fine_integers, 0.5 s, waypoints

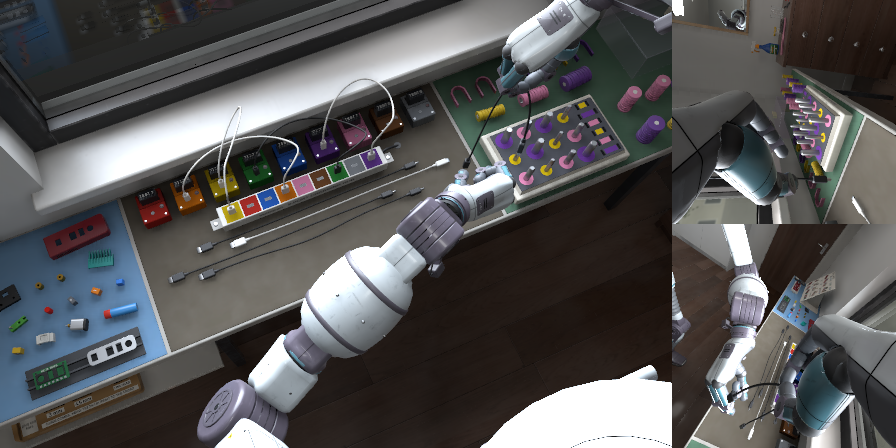R 567 -341 423, 0 0 -100, 0 100 0, 0, tips 24 49 134, 28 65 136, 9 56 79. L 546 -302 179, 70 -29 -66, 25 96 -15, 13, tips 21 -34 153, 23 -82 155, 9 -54 93. Base. Camera 148 151 1299, 34 -14 -93, -39 -92 0
56713,-34087,42326,14,31384,-42,0,2420,4898,13381,2780,6491,13561,898,5597,7851,54628,-30246,17876,2182,22958,-3090,1328,2134,-3434,15338,2338,-8176,15501,883,-5429,9328,0,0,0

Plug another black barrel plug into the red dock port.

56713,-34085,42333,237,31427,42,0,2588,6013,12703,2963,5455,12892,900,5422,7977,54529,-30185,17829,2182,22958,-3089,1331,2149,-3431,15335,2335,-8191,15501,882,-5427,9335,-6,-19,0
